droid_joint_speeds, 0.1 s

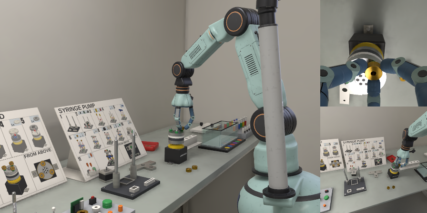R joints 17 9 112 2 53 -171, 396 -124 1057, 0 0 -100, -88 47 0, 20, tips 0 -18 147, 16 10 147, -15 9 147. Torso joints 290. Base. Camera -259 1156 1340, 51 -85 -13, -86 -52 1

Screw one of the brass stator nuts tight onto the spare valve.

[-0.01, -0.01, 0.01, 0.00, 0.00, 0.01, 0.99, 0.000, 0.074, -0.043, -0.087, -0.041, -0.061, 0.073, -0.043, -0.058, 0.000, 0.000, 0.000, 0.00]
